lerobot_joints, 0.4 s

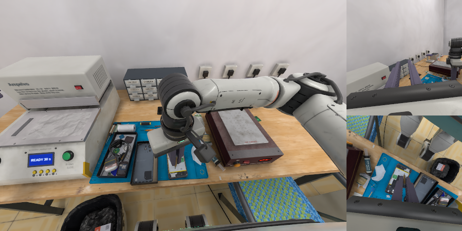R joints 86 19 -81 121 -89 98 -98, 311 -28 109, 1 0 -100, -33 94 0, 9. L joints 57 129 -71 126 30 47 -115, 377 344 355, 73 -68 1, -68 -73 0, 24. Torso joints 265. Base. Head -5 46. Camera 150 -7 485, 69 -6 -72, -9 -100 0
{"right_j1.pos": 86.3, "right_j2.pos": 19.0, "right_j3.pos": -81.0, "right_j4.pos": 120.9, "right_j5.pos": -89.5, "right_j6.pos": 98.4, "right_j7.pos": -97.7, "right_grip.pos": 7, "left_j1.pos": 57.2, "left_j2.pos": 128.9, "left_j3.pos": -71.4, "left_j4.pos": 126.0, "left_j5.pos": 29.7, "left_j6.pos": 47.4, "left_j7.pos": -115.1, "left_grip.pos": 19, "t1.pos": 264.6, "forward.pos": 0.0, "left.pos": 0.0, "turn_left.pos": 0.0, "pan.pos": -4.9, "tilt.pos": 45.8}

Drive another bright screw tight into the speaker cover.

{"right_j1.pos": 85.4, "right_j2.pos": 21.6, "right_j3.pos": -80.5, "right_j4.pos": 125.8, "right_j5.pos": -88.8, "right_j6.pos": 98.6, "right_j7.pos": -128.5, "right_grip.pos": 0, "left_j1.pos": 57.2, "left_j2.pos": 128.9, "left_j3.pos": -71.4, "left_j4.pos": 126.0, "left_j5.pos": 29.7, "left_j6.pos": 47.3, "left_j7.pos": -115.1, "left_grip.pos": 19, "t1.pos": 264.6, "forward.pos": 0.0, "left.pos": 0.0, "turn_left.pos": 0.0, "pan.pos": -4.9, "tilt.pos": 45.7}
